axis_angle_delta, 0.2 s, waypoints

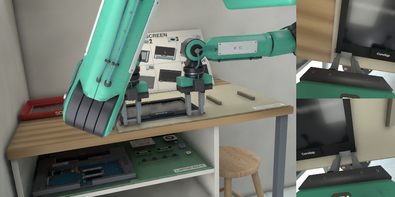R 427 15 23, 0 0 -100, -12 -99 0, 33. L 454 233 23, 1 1 -100, -13 -99 -1, 33. Base. Camera -428 508 342, 90 -34 -26, -37 -93 -7

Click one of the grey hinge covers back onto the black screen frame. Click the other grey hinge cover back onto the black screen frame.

right position: 0.0 -0.1 -1.2; rotation: -0.18 0.98 0.09 0.3; gripper: 0.0
left position: 0.0 0.0 -1.2; rotation: -0.21 0.97 0.14 0.2; gripper: 2.3
base: 0.0 0.0 0.0
